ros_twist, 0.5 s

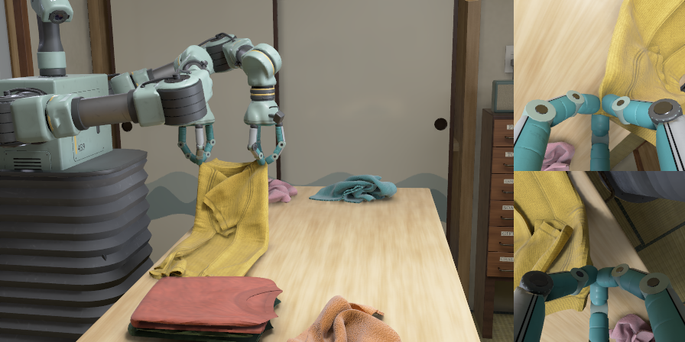R 355 89 1010, 0 1 -100, -43 91 0, 0, tips 0 -10 144, 5 2 142, -6 3 143. L 524 91 1009, 0 0 -100, -42 -91 0, 3, tips 0 11 143, 8 -3 142, -8 -4 142. Base. Camera 811 -1388 1290, -20 96 -20, 98 20 -3

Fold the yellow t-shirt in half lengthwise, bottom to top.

right_twist: {linear: {x: -0.003, y: -0.069, z: 0.029}, angular: {x: 0.00, y: 0.00, z: 0.00}}
right_gripper: {position: 0.011}
right_thumb: {thumb_x: 0.000, thumb_y: 0.000, thumb_z: 0.000}
right_index: {index_x: 0.000, index_y: 0.000, index_z: 0.000}
right_middle: {middle_x: 0.000, middle_y: 0.000, middle_z: 0.000}
left_twist: {linear: {x: -0.002, y: -0.068, z: 0.031}, angular: {x: 0.00, y: 0.00, z: 0.00}}
left_gripper: {position: 0.004}
left_thumb: {thumb_x: 0.000, thumb_y: 0.000, thumb_z: 0.000}
left_index: {index_x: 0.000, index_y: 0.000, index_z: 0.000}
left_middle: {middle_x: 0.000, middle_y: 0.000, middle_z: 0.000}
cmd_vel: {linear: {x: 0.000, y: 0.000}, angular: {z: 0.000}}
